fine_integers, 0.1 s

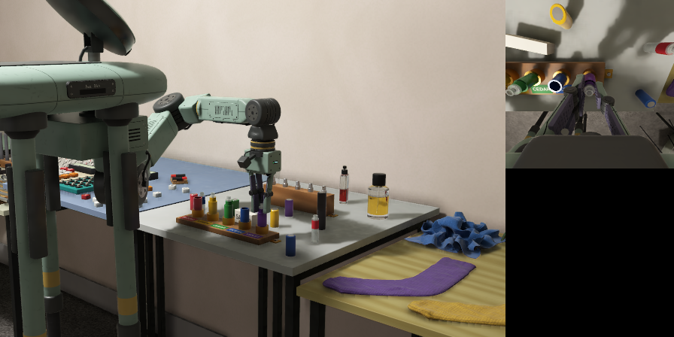R 492 -241 89, 0 0 -100, -9 -100 0, 17. Base. Camera -848 -1199 512, 79 58 -19, 59 -80 0
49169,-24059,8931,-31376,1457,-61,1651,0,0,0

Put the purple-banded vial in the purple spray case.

49170,-24061,8937,-31382,1451,-43,3470,-19,7,-1
